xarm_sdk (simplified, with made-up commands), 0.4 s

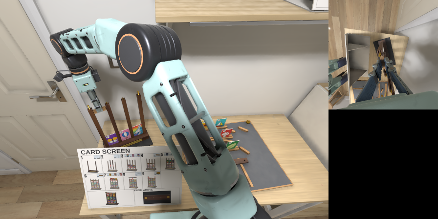R 503 390 341, 1 -4 -100, 93 38 -1, 12. Base. Camera 0 131 830, 69 -4 -72, -5 -100 0
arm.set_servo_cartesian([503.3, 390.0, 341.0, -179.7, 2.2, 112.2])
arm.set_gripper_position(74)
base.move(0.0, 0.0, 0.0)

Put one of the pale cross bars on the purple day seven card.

arm.set_servo_cartesian([503.1, 390.2, 280.5, -179.8, 2.1, 112.2])
arm.set_gripper_position(0)
base.move(0.0, -0.1, 0.0)
